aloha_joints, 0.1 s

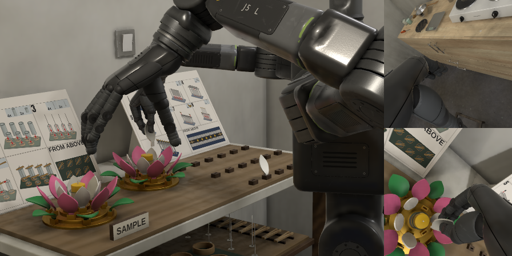R joints 93 51 -86 70 74 -79 40, 580 -397 162, -25 7 -97, 90 -35 -26, 0, tips 15 39 124, 24 52 125, 6 53 125, -10 42 56, -22 42 51. L joints 67 119 -29 137 96 -86 57, 243 423 317, 0 0 -100, -87 -50 0, 96, tips 15 12 123, 21 -106 124, 4 -106 125, -13 -107 122, -28 -104 102. Torso joints 320. Base. Camera -133 1226 504, 33 -92 -19, -94 -33 -3
[1.162, 2.075, -0.509, 2.395, 1.676, -1.495, 0.989, 1.00, 0.015, 0.012, 0.123, 0.021, -0.106, 0.124, 0.004, -0.106, 0.125, -0.013, -0.107, 0.122, -0.028, -0.104, 0.102, 1.624, 0.891, -1.498, 1.218, 1.291, -1.385, 0.697, 0.00, 0.015, 0.039, 0.124, 0.024, 0.052, 0.125, 0.006, 0.053, 0.125, -0.010, 0.042, 0.056, -0.022, 0.042, 0.051, 0.320, 0.000, 0.000, 0.000]

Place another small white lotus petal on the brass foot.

[1.163, 2.075, -0.513, 2.397, 1.675, -1.493, 0.990, 1.00, 0.015, 0.012, 0.123, 0.021, -0.106, 0.124, 0.004, -0.106, 0.125, -0.013, -0.107, 0.122, -0.028, -0.104, 0.102, 1.607, 0.765, -1.508, 1.015, 1.283, -1.331, 0.636, 0.00, 0.016, 0.049, 0.120, 0.022, 0.047, 0.123, 0.006, 0.048, 0.123, -0.010, 0.042, 0.056, -0.021, 0.041, 0.052, 0.321, 0.000, 0.000, 0.000]
